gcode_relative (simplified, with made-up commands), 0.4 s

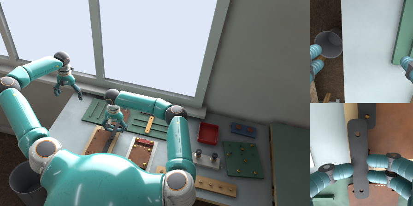R 463 124 46, 0 -1 -100, 1 100 -1, 16, tips 0 -19 129, 12 14 131, -12 14 131. L 570 409 110, 0 1 -100, -1 -100 -1, 108, tips 0 64 145, 12 -62 147, -12 -62 147. Base. Camera -372 -207 1158, 69 12 -71, 23 -97 7

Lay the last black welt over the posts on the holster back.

T1 G91 G1 X-68.9 Y57.4 Z-3.5 A0.4 B0.1 C0.5 S0.9
